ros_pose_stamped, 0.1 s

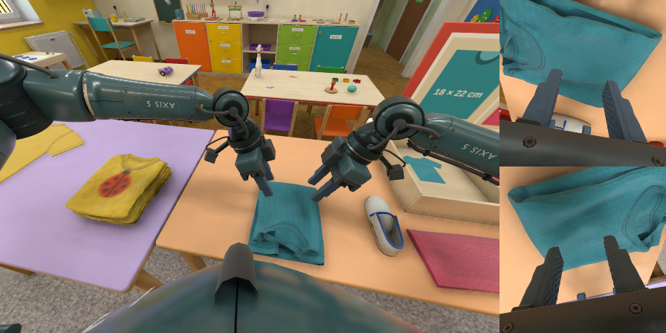R 373 -176 100, 2 41 -91, -98 18 6, 43. L 392 -64 101, -14 -39 -91, 98 -19 -7, 42. Base. Head -3 45. Camera 110 -4 446, 71 -4 -71, -5 -100 0
right_pose: {position: {x: 0.3727, y: -0.1761, z: 0.1004}, orientation: {x: -0.619, y: 0.757, z: 0.156, w: 0.141}}
right_gripper: {position: 0.0425}
left_pose: {position: {x: 0.3920, y: -0.0644, z: 0.1014}, orientation: {x: 0.748, y: 0.629, z: -0.182, w: 0.108}}
left_gripper: {position: 0.0424}
base: {forward: 0.0000, left: 0.0000, turn_left: 0.000}
head: {pan: -0.051, tilt: 0.787}

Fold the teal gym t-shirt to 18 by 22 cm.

right_pose: {position: {x: 0.3978, y: -0.1874, z: 0.0994}, orientation: {x: -0.603, y: 0.769, z: 0.150, w: 0.147}}
left_pose: {position: {x: 0.4185, y: -0.0748, z: 0.1004}, orientation: {x: 0.760, y: 0.615, z: -0.181, w: 0.108}}
base: {forward: 0.0001, left: 0.0001, turn_left: 0.000}
head: {pan: -0.049, tilt: 0.787}
